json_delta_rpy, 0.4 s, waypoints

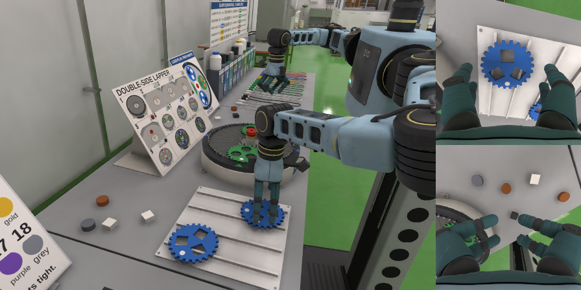R 341 -309 153, 0 0 -100, -72 -69 0, 26, tips 19 -21 109, 19 21 109, -19 21 109, -19 -21 109. L 347 264 54, 0 0 -100, -3 100 0, 112, tips 18 66 131, 19 -66 131, -19 -66 131, -19 65 131. Base. Camera 376 834 503, 14 -87 -47, -98 -17 3

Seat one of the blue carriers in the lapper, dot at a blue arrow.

{"right": {"position": {"x": 0.0, "y": -0.3, "z": -0.1}, "rotation": {"roll": 0.1, "pitch": 0.0, "yaw": 0.0}, "thumb": {"thumb_x": 0.0, "thumb_y": 0.0, "thumb_z": -0.1}, "index": {"index_x": 0.0, "index_y": 0.1, "index_z": -0.1}, "middle": {"middle_x": 0.0, "middle_y": -0.3, "middle_z": 0.0}, "ring": {"ring_x": 0.0, "ring_y": -0.1, "ring_z": -0.1}}, "left": {"position": {"x": -0.3, "y": -2.2, "z": -33.0}, "rotation": {"roll": 0.0, "pitch": -0.1, "yaw": 0.1}, "index": {"index_x": 0.0, "index_y": 0.3, "index_z": 0.1}, "middle": {"middle_x": 0.0, "middle_y": -0.1, "middle_z": 0.0}, "ring": {"ring_x": 0.0, "ring_y": -0.1, "ring_z": -0.1}}, "base": {"forward": -0.1, "left": -0.1, "turn_left": 0.0}}
